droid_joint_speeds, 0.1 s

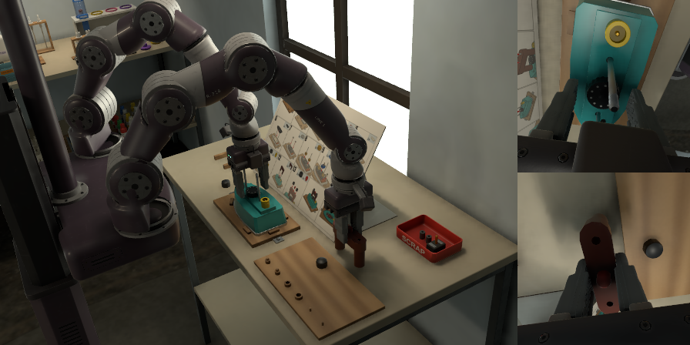R joints 17 33 26 86 0 34 -107, 467 -317 896, 0 0 -100, -100 0 0, 28. L joints -36 25 28 97 0 30 -54, 368 -38 911, 0 0 -100, -100 0 0, 58. Torso joints 718. Base. Camera -113 -1151 1664, 36 79 -51, 88 -46 -10

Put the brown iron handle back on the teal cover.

[-0.16, -0.40, -0.05, 0.26, 0.00, 0.20, 0.16, 1.00, 0.04, -0.42, -0.24, 0.14, 0.00, 0.53, 0.13, 0.39, -0.001, 0.000, 0.000, 0.00]
